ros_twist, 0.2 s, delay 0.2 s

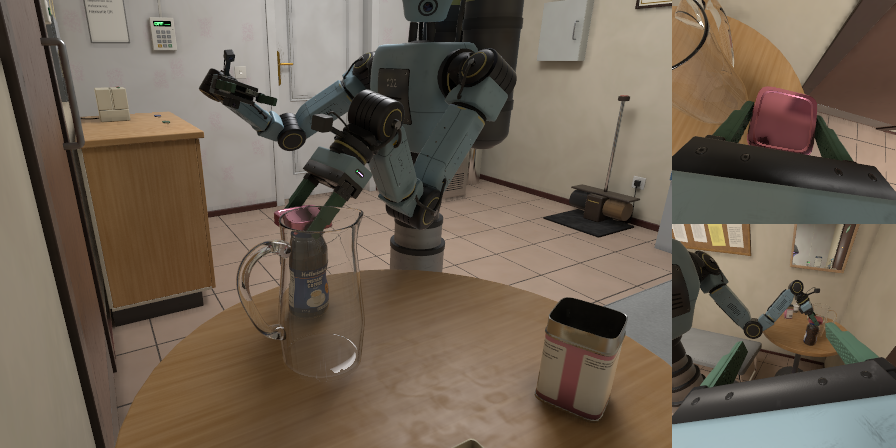R 446 -112 315, -20 98 -7, 92 21 33, 110. L 542 393 158, 68 4 -73, 6 -100 0, 81. Camera 810 1027 402, -43 -83 -34, -89 46 -1

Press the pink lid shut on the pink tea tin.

right_twist: {linear: {x: 0.000, y: 0.000, z: 0.000}, angular: {x: 0.00, y: 0.00, z: 0.00}}
right_gripper: {position: 0.110}
left_twist: {linear: {x: -0.032, y: 0.032, z: 0.113}, angular: {x: 0.00, y: 0.00, z: 0.02}}
left_gripper: {position: 0.075}
